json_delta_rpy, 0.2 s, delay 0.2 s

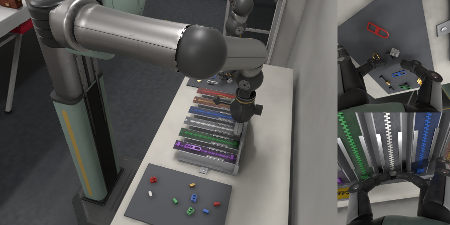R 514 -32 50, 1 9 -100, 1 100 9, 10, tips 0 -16 129, 23 91 138, 0 12 131, -23 97 134. L 427 302 29, 1 3 -100, -51 -86 -3, 27, tips 0 23 128, 23 -100 131, 0 -21 131, -23 -102 129. Base. Camera 511 -760 761, -23 70 -67, 95 31 0

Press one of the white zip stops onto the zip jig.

{"right": {"position": {"x": 0.0, "y": 0.3, "z": 0.8}, "grip": 0.06, "thumb": {"thumb_x": 0.0, "thumb_y": -1.7, "thumb_z": 1.3}, "middle": {"middle_x": 0.0, "middle_y": 2.8, "middle_z": 1.3}}, "left": {"position": {"x": 4.0, "y": -2.2, "z": 1.5}}}
